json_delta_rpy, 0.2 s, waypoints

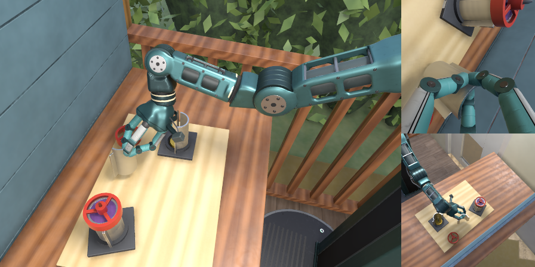R 660 205 142, 38 64 -67, 73 25 64, 0, tips 0 -6 151, 5 3 151, -9 5 152. Base. Camera 371 549 711, 19 -63 -75, -93 -36 6

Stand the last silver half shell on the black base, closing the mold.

{"arm": {"position": {"x": -0.5, "y": -0.7, "z": 3.6}, "rotation": {"roll": 0.1, "pitch": 0.0, "yaw": 0.1}, "grip": 0.24, "thumb": {"thumb_x": 0.0, "thumb_y": 26.1, "thumb_z": -18.8}, "index": {"index_x": -31.7, "index_y": -18.2, "index_z": -29.7}, "middle": {"middle_x": 34.7, "middle_y": -20.3, "middle_z": -31.2}}}
